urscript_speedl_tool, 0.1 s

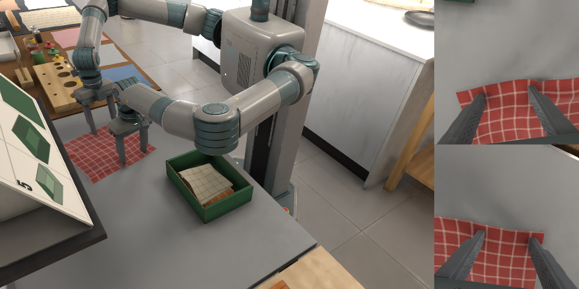R -387 754 1002, 8 99 -7, 68 0 74, 76. L -251 754 848, -8 99 7, -68 0 -73, 74. Base. Camera 1549, 3 64 77, 100 -4 0

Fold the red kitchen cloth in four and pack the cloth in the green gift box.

speedl(in_tool([-0.001, -0.008, -0.035, -0.03, 0.08, 0.04]), a=5) # right
rq_move(104) # right
speedl(in_tool([-0.005, 0.005, -0.029, 0.00, 0.06, 0.00]), a=5) # left
rq_move(107) # left
set_base([0.000, 0.000, 0.00])
